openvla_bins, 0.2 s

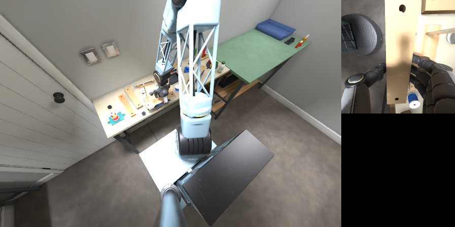R -71 -120 954, -6 44 89, -50 -79 36, 54, tips 0 -39 175, 30 38 178, 0 38 178, -30 38 178. Base. Camera 864, 0 -49 -87

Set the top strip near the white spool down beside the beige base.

136 130 141 128 123 120 65 128 128 128 128 128 128 128 128 128 128 128 128 128 128 128
